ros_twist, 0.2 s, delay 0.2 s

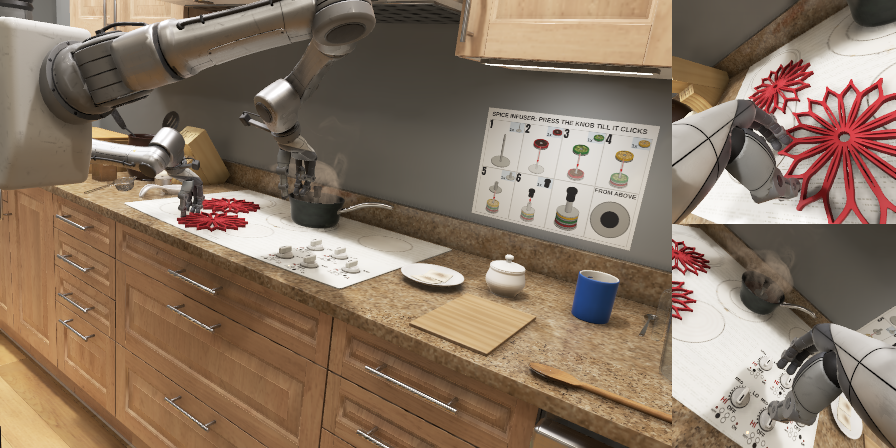R 532 -299 171, 0 0 -100, 100 0 0, 47, tips 13 19 134, 26 82 136, 7 83 135, -11 43 71. L 622 130 20, 0 0 -100, -96 -29 0, 49, tips 13 -18 134, 24 -84 136, 7 -83 135, -12 -84 131. Base. Camera -509 -1038 424, 84 49 -25, 52 -85 10

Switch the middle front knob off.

right_twist: {linear: {x: 0.000, y: 0.000, z: 0.000}, angular: {x: 0.00, y: 0.00, z: 0.00}}
right_gripper: {position: 0.047}
right_thumb: {thumb_x: 0.000, thumb_y: 0.000, thumb_z: 0.000}
right_index: {index_x: 0.000, index_y: 0.000, index_z: 0.000}
right_middle: {middle_x: 0.000, middle_y: 0.000, middle_z: 0.000}
right_ring: {ring_x: 0.000, ring_y: 0.000, ring_z: 0.000}
left_twist: {linear: {x: 0.016, y: -0.137, z: 0.001}, angular: {x: 0.00, y: 0.00, z: 0.00}}
left_gripper: {position: 0.050}
left_thumb: {thumb_x: 0.000, thumb_y: 0.000, thumb_z: 0.000}
left_index: {index_x: 0.000, index_y: 0.000, index_z: 0.000}
left_middle: {middle_x: 0.000, middle_y: 0.000, middle_z: 0.000}
left_ring: {ring_x: 0.000, ring_y: 0.000, ring_z: 0.000}
cmd_vel: {linear: {x: 0.000, y: 0.000}, angular: {z: 0.00}}
